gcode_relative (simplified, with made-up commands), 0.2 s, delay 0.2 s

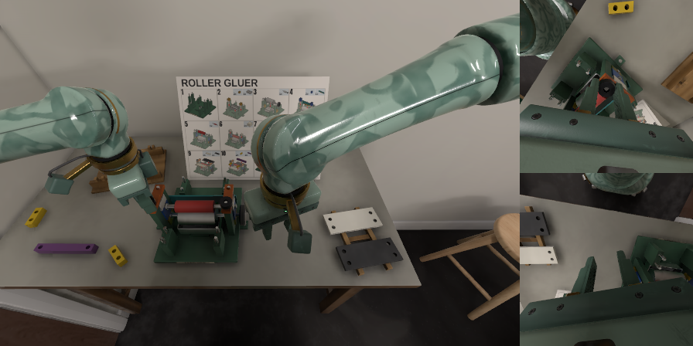R 360 -35 153, 1 0 -100, -37 93 0, 35. L 422 234 153, 0 0 -100, 86 50 0, 25. Base. Head 0 49. Camera 167 0 535, 66 0 -75, 0 -100 0

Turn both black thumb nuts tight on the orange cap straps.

T1 G91 G1 X4.7 Y9.0 Z7.9 A0.1 B0.0 C19.5 S34.7
T2 G91 G1 X0.0 Y0.0 Z0.0 A0.0 B0.0 C0.0 S0.9
